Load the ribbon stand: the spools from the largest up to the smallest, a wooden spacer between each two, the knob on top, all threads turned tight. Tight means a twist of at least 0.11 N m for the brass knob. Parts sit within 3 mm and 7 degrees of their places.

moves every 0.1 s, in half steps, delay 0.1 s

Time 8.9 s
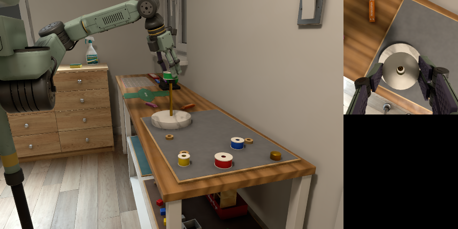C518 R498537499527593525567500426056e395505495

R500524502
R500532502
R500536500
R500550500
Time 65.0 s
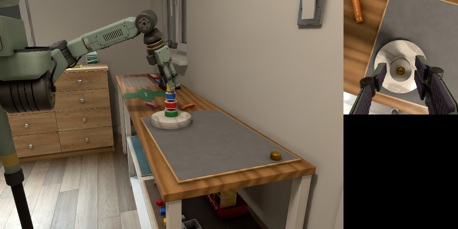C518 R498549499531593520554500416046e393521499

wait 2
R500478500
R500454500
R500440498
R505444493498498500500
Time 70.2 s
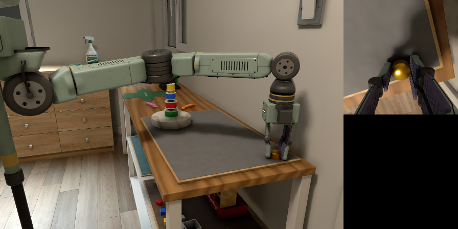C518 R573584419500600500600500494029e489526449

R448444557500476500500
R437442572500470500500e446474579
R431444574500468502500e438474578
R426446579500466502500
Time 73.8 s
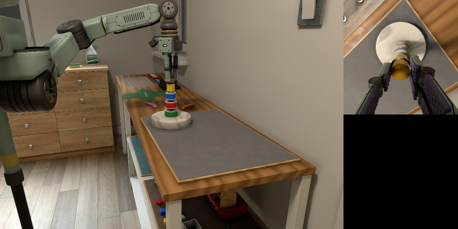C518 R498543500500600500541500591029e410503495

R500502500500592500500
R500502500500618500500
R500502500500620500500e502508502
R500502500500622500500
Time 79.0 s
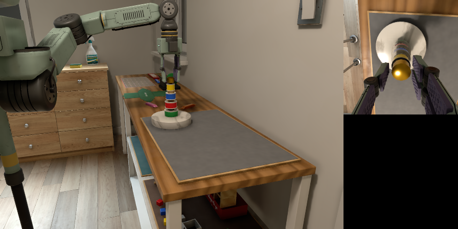C518 R498544500500600500591500542038e409498493

R500500500500390500500
R500500500500428500500
hold
R500500500
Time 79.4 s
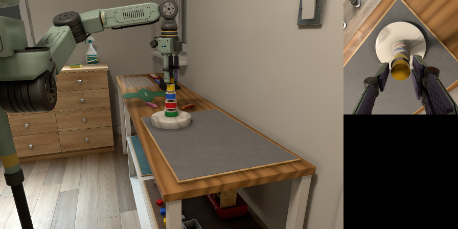C518 R498544500500600500549500587038e409497492

R500502500500500500488
hold
hold
hold
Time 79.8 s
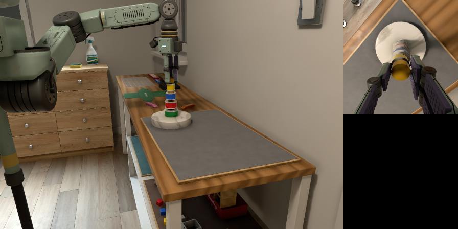C518 R498544500500600500549500587029e409497492

hold
hold
R500500500500546500500
R500500500500594500500e505532515
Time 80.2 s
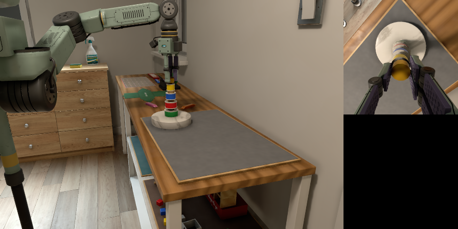C518 R498544500500600500551500586029e409497492

R500500500500616500500
R500500500500618500500
R500500500500618500500
R500500500500620500500
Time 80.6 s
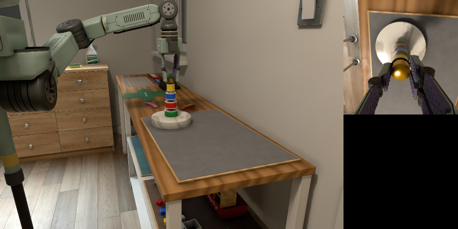C518 R498544500500600500597500523029e410503495

R498500500500620500500
R498500500500622500500e502508502
R498500500500620500500
R498500500500618500500e502500500
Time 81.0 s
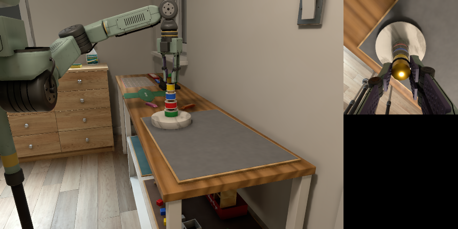C518 R498544500500600500582500442029e411507496

R498500500500618502500e498492498
R498500500500620500500
R498500500500618500500e500506502
R498500500500620500500e496498499
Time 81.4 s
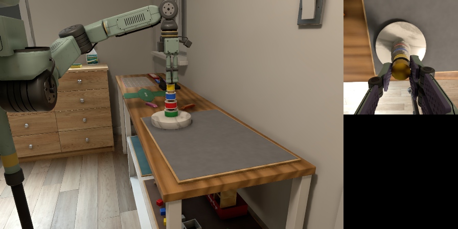C518 R498544500501600500512500401029e411507496

R498500502500618502500
R498500502500620502500e498496498
R498500502500618500500e496492497
R498500502500618500500
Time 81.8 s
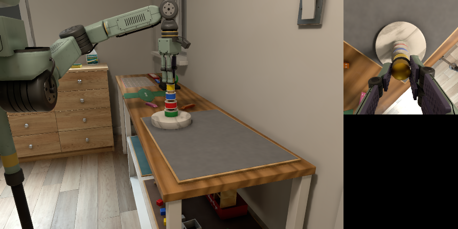C518 R498544500500600500434500425029e411508496

R498500502502618500500e496496499
R498500502502618500500e498498500
R498500502500618500500
R498500502500620502500e500496498
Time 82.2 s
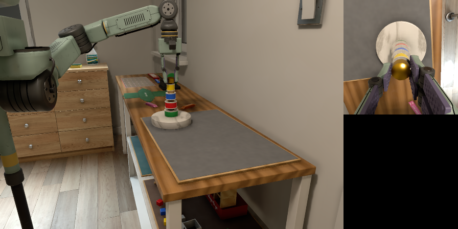C518 R498544499501600500400501499028e411507496

R498500502500616500500
R498500502502618500500e500504502
R498500502502620500500e500492498
R498500502502612500509
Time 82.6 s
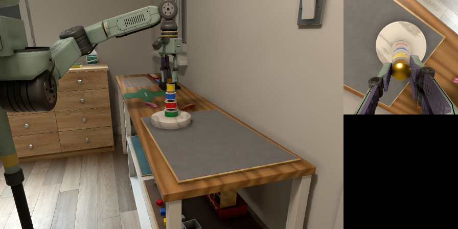C518 R498544499500600500432500573029e411509497

R498500502500566500500
R500500502500512502500
R502500500500450500500e497480493
R502500498500408500500
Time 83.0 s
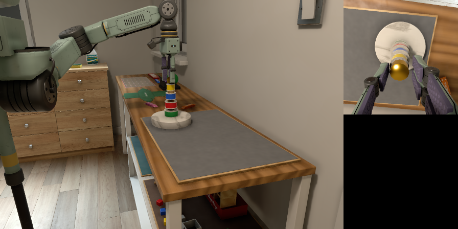C518 R498544500500600500460500591038e411508497

R500500500500386500500
R500500500500382500500
R500500500500382500500
R500500500500380500500
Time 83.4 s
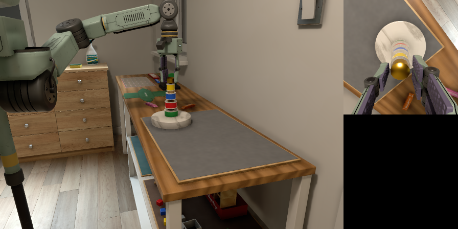C518 R498544500500600500407500537038e410503494

R500500500500382500500e496480491
R500500502500382500500e497490495
R500500500500384500500e498502502
R500500500500382500500e500502502
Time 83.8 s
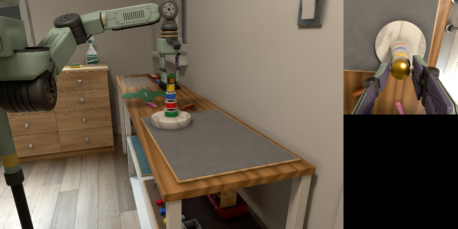C518 R498544500500600500410500456038e409498493

R500500500500382500500e498498500
R500500500500380500500e498502500
R500498500500382500500
R500500500500382500500e500504502
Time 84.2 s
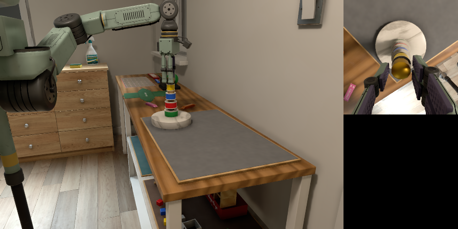C518 R498544500500600500472500404038e409498493

R500500500500382500500
R500502500500382500500e500506502
R500498500500384500500e500502500
R500500500500384500500e499508504
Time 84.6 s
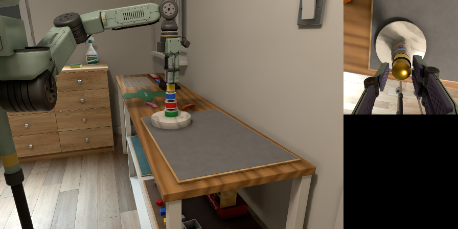C518 R498544500500600500552500415038e409498492

R500500500500382500500e500502502
R500500500500382500500e498498500
R500500500500382500500e500502500
R500500500500382500500
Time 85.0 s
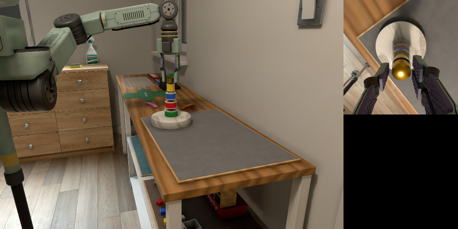C518 R498544500500600500598500481038e409498493

R500500500500382500500e502504502
R500498500500382500500
R500502500500384500500e500494498
R500500500500388500500e500502500
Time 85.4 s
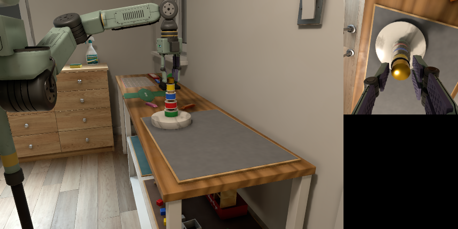C518 R498544500500600500580500560038e409498493

R500500500500430500500
R500500500500470500500
hold
R498500500500500500489
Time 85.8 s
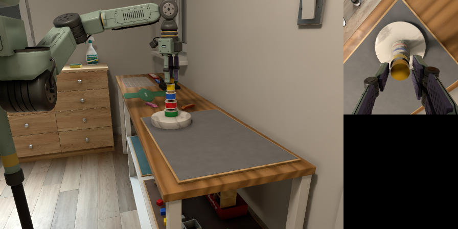C518 R498544500500600500548500588038e409498493

hold
R500500500
hold
hold
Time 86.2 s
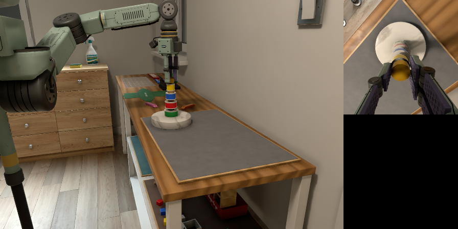C518 R498544500500600500548500588029e409498492

R502500500500500500496
hold
hold
R502500500500548500500
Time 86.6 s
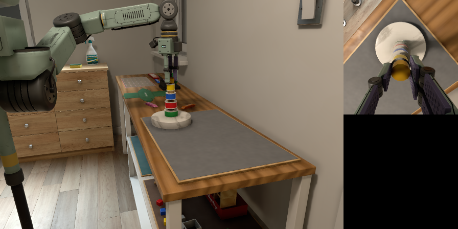C518 R498544500500600500548500588029e409498492

R502500500500594500500
R500500498500616500500
R500500498500618500500e507538516
R500500498500620500500
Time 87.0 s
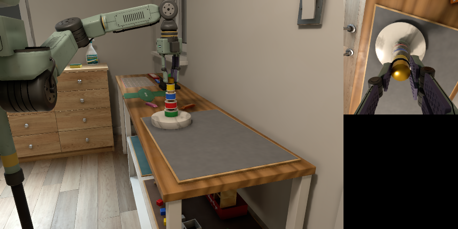C518 R498544500500600501590499544029e410502494

R500500498498622502500
R498500498498622502500e506512503
R498500498500618500500e500500500
R496500497500618500500
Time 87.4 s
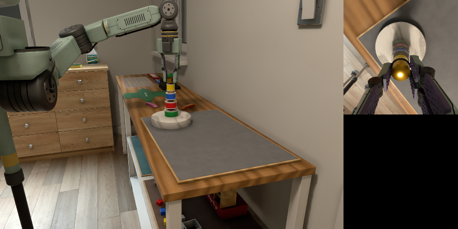C518 R498544500500600500592500462029e411507496

R496500497500620502500e496498499
R496500499500618502500
R496500499500620502500e504504501
R496500499500620502500e498494498
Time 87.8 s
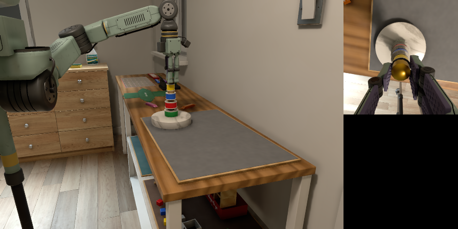C518 R498544500501600500534500406029e411507496

R496500499502620502500
R496500501502618500500e500504502
R496500501500620500500e498492498
R496500501500618500500
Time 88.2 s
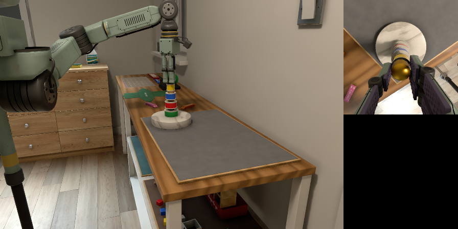C518 R498544499501600500452500412029e411508496

R498500502502620500500e504502501
R498500502502620502500e500494498
R497500504502618500500
R497500504500620500500e498498500
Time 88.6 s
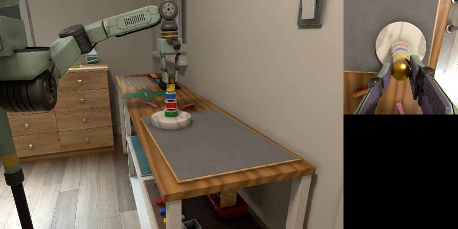C518 R498544499500600500403500477029e411507496

R497500504500618500500e496498499
R497500504502616500500
R500500502502618500500e500500500
R500500502500620500500e500494498
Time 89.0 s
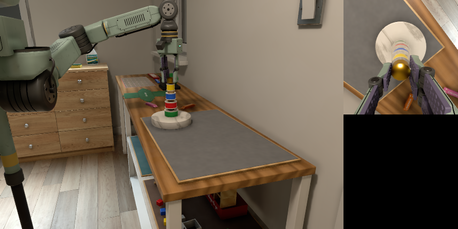C518 R498544499500600500418500557029e411508496

R500500502500610500510
R500500502500566500509
R500500502500510500500
R500500500500450500500
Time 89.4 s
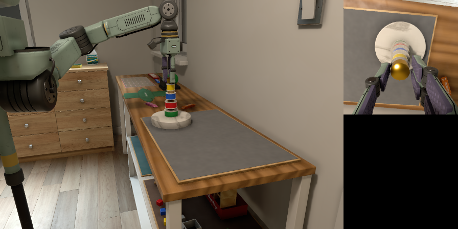C518 R498544500500600500464500593038e411508497

R500500500500408500500
R500500500500386500500
R500500500500382498500
R500500500500382500500e490464486
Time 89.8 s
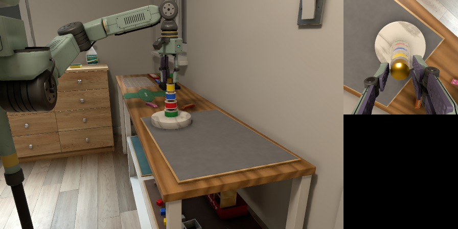C518 R498544500500600500416500554038e411505495

R500500500500382500500
R500500500500384500500
R500500500500384500500e496496497
R500498500500384500500
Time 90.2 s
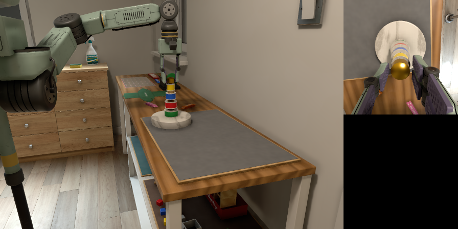C518 R498544500500600500403500474038e409498493

R500500500500384500500e499508504
R500500500500382500500
R500502500500384498500e498504502
R500500500500380500500e498500500
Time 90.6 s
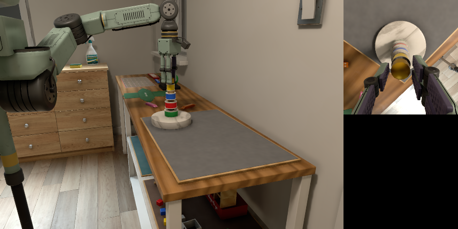C518 R498544500500600500452500412038e409498493

R498500500500380500500e498500500
R500498500500382500500e500500500
R500500500500382500500
R500500500500382500500e502504502
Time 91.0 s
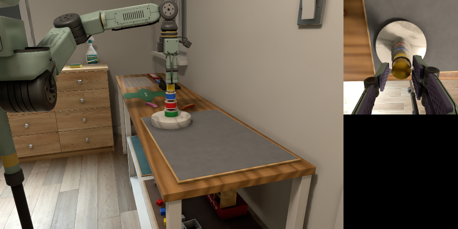C518 R498544500500600500534500406038e409498493

R500500500500384500500
R500500500500382500500e501512506
R500500500500382500500
R500500500500380500500e502506502
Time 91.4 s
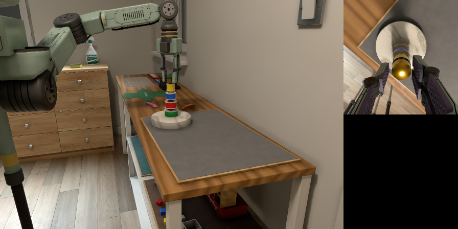C518 R498544500500600500592500461038e409498493

R500500500500382500500e500502500
R500500500500384500500e500500500
R500500500500384500500e500500500
R500500500500384500500
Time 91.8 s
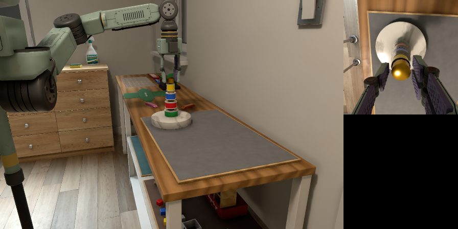C518 R498544500500600500591500541038e409498493

R500500500500388500500
R500498500500428500500e498482491
R500500500500470500500
hold
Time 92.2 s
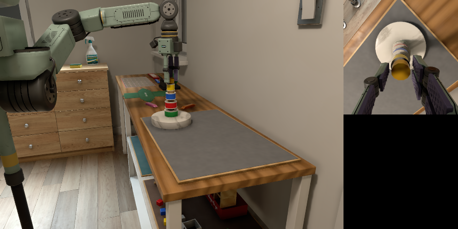C518 R498544500500600500549500587038e409495491

R500500500500500500488
hold
hold
hold
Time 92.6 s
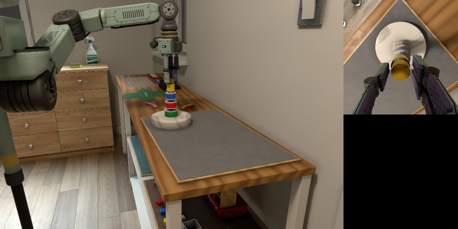C518 R498544500500600500549500587038e409496491

hold
hold
hold
hold
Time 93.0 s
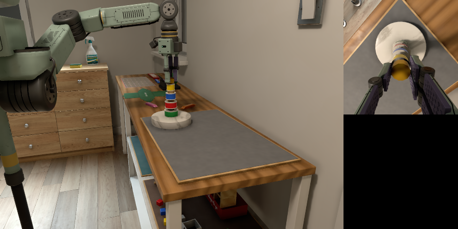C518 R498544500500600500549500587029e409496491

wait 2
R500500500500546500500
R500500500500594500500
R500500500500618500500
R500500500500618500500
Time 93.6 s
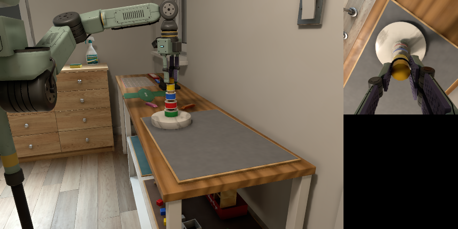C518 R498544500500600500573500568029e409498493

R500500500500620500500
R500500500500620500500
R498500500500620500500
R498500500500622500500
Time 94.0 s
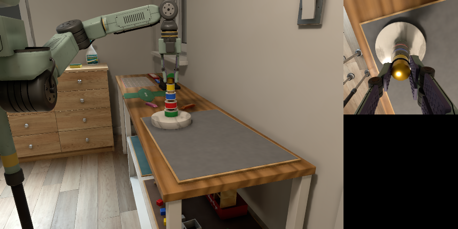C518 R498544500500600500600500493029e410504495

R498500500500618502500e504510503
R498500500500620502500
R498500500500618502500e498506502
R496500499500618500500e498490498
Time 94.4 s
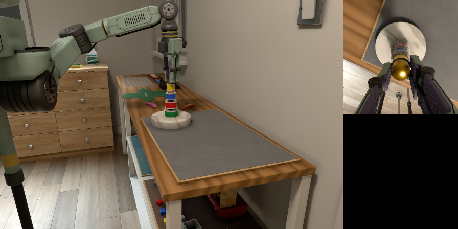C518 R498544500500600500560500420029e411508496

R496500499500620500500
R496500501500620500500e500506502
R496500501502618502500e500494498
R496500501502618502500
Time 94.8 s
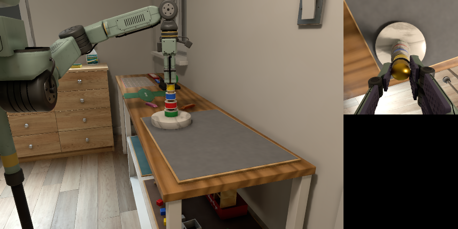C518 R498544500501600500481500402029e411508496

R496500501502618502500e500494498
R498500502500618500500e494496499
R497500504500620500500
R497500504500618500500e500500500
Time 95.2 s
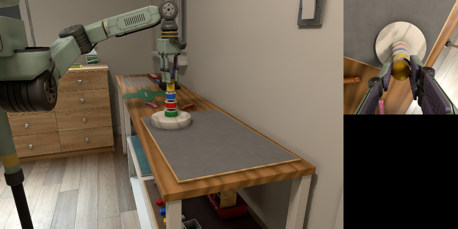C518 R498544499500600500414500448029e411507496

R497500504502616500500e496492497
R497500504502620500500
R499500504502620500500e498492498
R499500504500620500500
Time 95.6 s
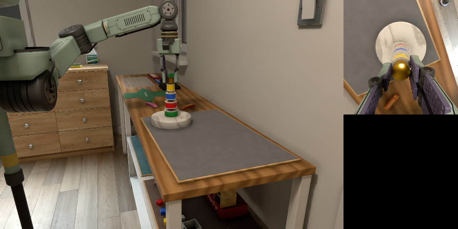C518 R498544499500600500404500528029e411508496

R499500504500618500500
R500500502500610500510e503518505
R500500502500568498509
R500500502500512500500
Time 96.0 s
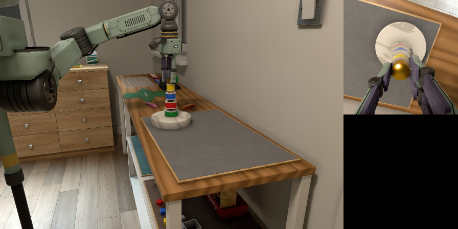C518 R498544500500600500456500590030e412510497

R500500500500452500500
R500500500500410500500
R500500500500390500500
R500500500500388500500
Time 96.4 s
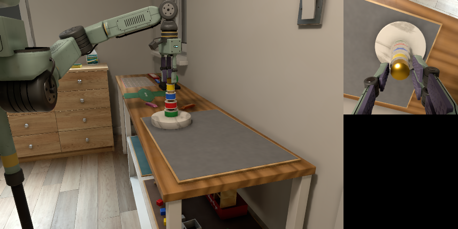C518 R498544500500600500446500584038e411508496

R500500500500386500500
R500500500500388500500
R500500500500388500500
R500500500500386500500
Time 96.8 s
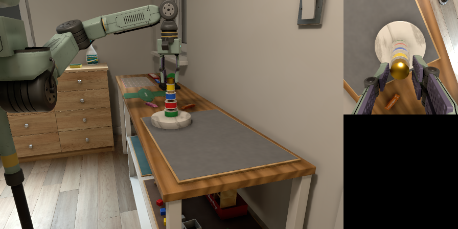C518 R498544500500600500401500511038e410503495

R500500500500388500500e495482493
R500500500500386500500e497488495
R500500500500388500500e498494498
R500500500500388500500e500504502
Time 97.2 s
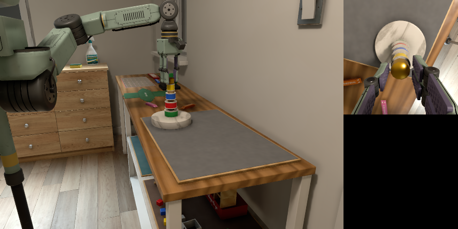C518 R498545500500600500424500436038e409499493

R500500500500386500500
R500500500500388500500e500506502
R500500500500386500500
R500500500500386500500e500506502
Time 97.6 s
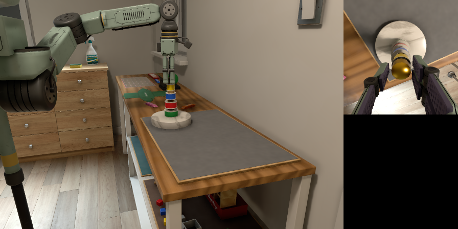C518 R498544500500600500491500400038e409498493

R500498500500386500500e500502502
R500500500500388500500
R500500500500386500500e500500500
R500500500500388500500
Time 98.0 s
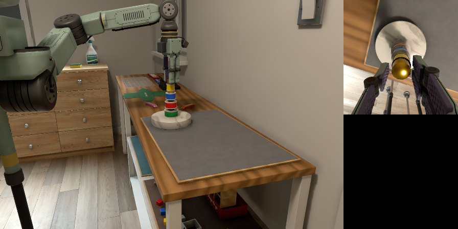C518 R498544500500600500566500425038e409498493

R500502500500388500500e500504502
R500500500500386500500e500502502
R500500500500388500500e500500500
R500500500500394500500e502506502
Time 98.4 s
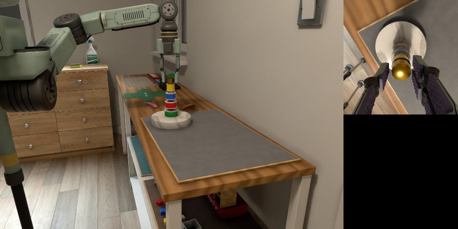C518 R498545500500600500600500494038e409498493

R500500500500432500500
hold
hold
R500500500500500500487
